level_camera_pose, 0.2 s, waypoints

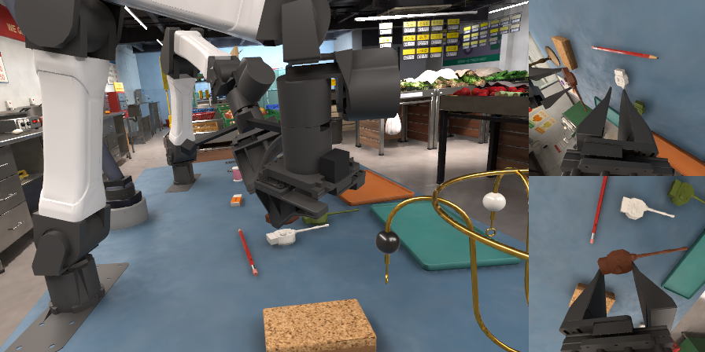R 18 175 440, 3 97 23, 73 -18 66, 46. L -41 178 592, 27 79 -55, 10 54 83, 18. Camera 274, -2 26 97, 100 8 0
R505544360503597523573482566046 L490544398527579445510554583018

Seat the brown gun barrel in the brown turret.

R515549361499599513569491572044 L489547405522589459505540591018
